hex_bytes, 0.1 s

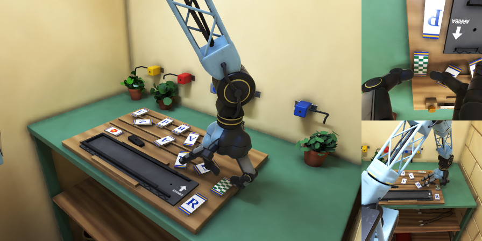R 122 461 576, 3 100 9, -75 -4 66, 35, tips 0 -30 158, 30 125 157, 0 28 160, -30 125 157. Camera 1330, 0 45 89, 100 -1 0

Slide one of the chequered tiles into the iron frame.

8077FA8007FB7DE7FEC50800800800800800800800800800800800800
